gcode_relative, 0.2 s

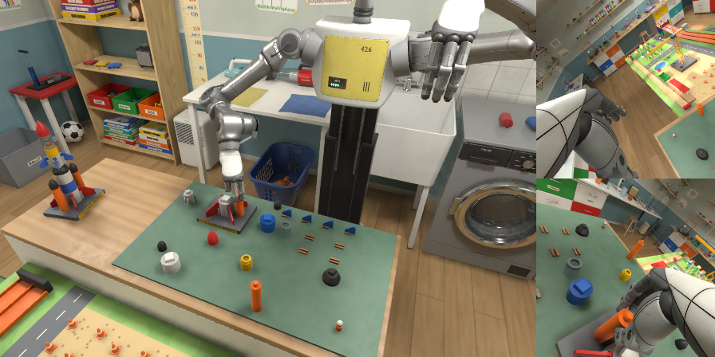R 568 -247 124, 0 0 -100, 87 50 0, 21, tips 15 31 134, 26 68 136, 7 67 135, -11 47 60. L 631 237 595, 0 0 -100, -100 0 0, 104, tips 9 10 133, 25 -112 135, 6 -113 135, -11 -113 131. Base. Camera 1328 197 830, -74 -32 -59, -39 92 -1

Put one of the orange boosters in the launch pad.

T1 G91 G1 X0.0 Y0.0 Z-4.4 A0.0 B0.0 C0.0 S5.9
